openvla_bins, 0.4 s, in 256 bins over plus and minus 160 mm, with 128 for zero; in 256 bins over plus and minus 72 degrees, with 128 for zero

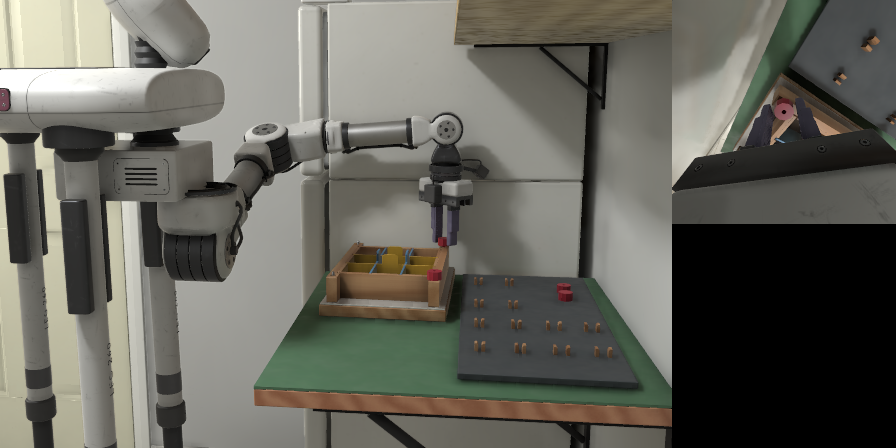R 223 29 1666, 1 98 18, 59 14 -80, 32. Base. Camera 1303, -1 -98 -18

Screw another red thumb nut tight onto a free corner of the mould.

128 128 128 128 115 126 63 128 128 128
